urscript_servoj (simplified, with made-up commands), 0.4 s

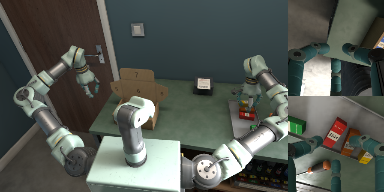R joints 112 60 -98 77 -139 137 156, 497 -496 907, -3 -11 -99, 98 -20 -1, 51, tips 0 -34 146, 29 17 147, -29 17 147. L joints 127 56 -101 95 -115 130 -54, 465 344 995, 7 -4 -100, 67 -74 8, 26, tips 0 21 146, 18 -11 147, -18 -10 147. Torso joints 174. Base. Camera -300 -118 1580, 78 17 -61, 15 -99 -9
right: servoj([1.9563, 1.0483, -1.7044, 1.3403, -2.4337, 2.3837, 2.7165])
right: rq_move(163)
right: set_thumb([0.000, -0.034, 0.146])
right: set_index([0.029, 0.017, 0.147])
right: set_middle([-0.029, 0.017, 0.147])
left: servoj([2.2220, 0.9739, -1.7624, 1.6498, -2.0089, 2.2627, -0.9500])
left: rq_move(209)
left: set_thumb([0.000, 0.021, 0.146])
left: set_index([0.018, -0.011, 0.147])
left: set_middle([-0.018, -0.010, 0.147])
set_torso([0.174])
set_base([0.000, 0.000, 0.0000])

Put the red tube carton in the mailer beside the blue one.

right: servoj([1.9498, 1.0519, -1.7075, 1.3125, -2.4418, 2.3683, 2.7064])
right: set_middle([-0.029, 0.016, 0.147])
left: set_index([0.018, -0.010, 0.147])
set_base([0.000, 0.000, -0.0001])
